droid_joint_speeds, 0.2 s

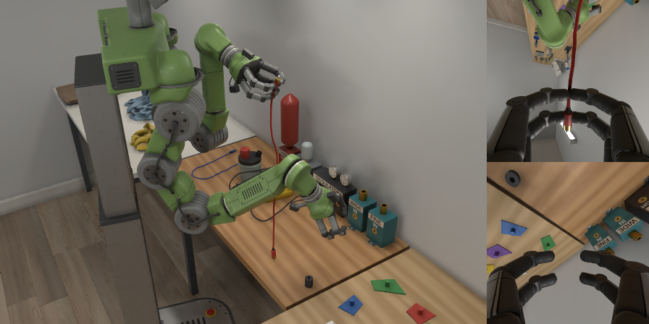R joints 22 -26 41 108 48 -110 -42, 483 -308 191, 57 -1 -82, 43 86 29, 34, tips 19 -25 131, 18 25 131, -18 24 131, -18 -25 130. L joints -58 10 61 108 119 148 32, 332 -201 580, 49 -77 -40, 84 55 -3, 0, tips 19 8 130, 18 -6 129, -18 -11 130, -18 12 130. Torso joints 738. Base. Camera -49 -1303 1061, 22 83 -51, 96 -28 -5

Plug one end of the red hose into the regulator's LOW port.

[0.00, 0.00, 0.00, 0.00, 0.00, 0.00, 0.00, 0.73, 0.000, 0.000, 0.000, 0.000, 0.000, 0.000, 0.000, 0.000, 0.000, 0.000, 0.000, 0.000, 0.30, 0.03, -0.35, 0.15, 0.11, -0.11, 0.34, 1.00, 0.000, 0.000, 0.000, 0.000, 0.000, 0.000, 0.000, 0.000, 0.000, 0.000, 0.000, 0.000, 0.000, 0.000, 0.000, 0.00]
